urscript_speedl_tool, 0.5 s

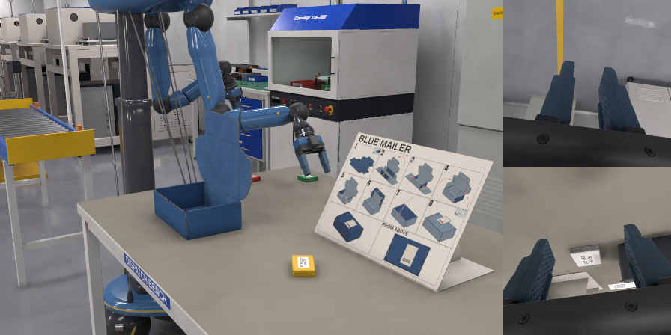R 219 471 1820, 26 82 -51, 89 1 46, 72. L -64 376 2567, 30 94 16, -48 1 87, 27. Base. Camera 1342, 0 24 97, 100 1 0

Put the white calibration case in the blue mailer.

speedl(in_tool([-0.153, -0.062, 0.128, -0.01, 0.02, 0.01]), a=5) # right
rq_move(60) # right
speedl(in_tool([0.000, 0.000, 0.000, 0.00, 0.00, 0.00]), a=5) # left
rq_move(181) # left
set_base([0.000, 0.000, 0.000])
